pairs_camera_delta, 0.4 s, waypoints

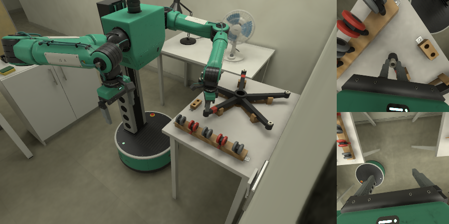R -173 -5 737, 4 75 66, -54 57 -62, 110. L 212 -24 1115, 1 75 66, 3 -66 75, 20. Base. Camera 820, -4 -75 -66

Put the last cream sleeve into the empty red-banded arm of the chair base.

R: position x=+0 y=+0 z=+0 | L: position x=-2 y=+1 z=+1 rotation rx=-0.2 ry=+1.2 rz=-1.3 grip=-8
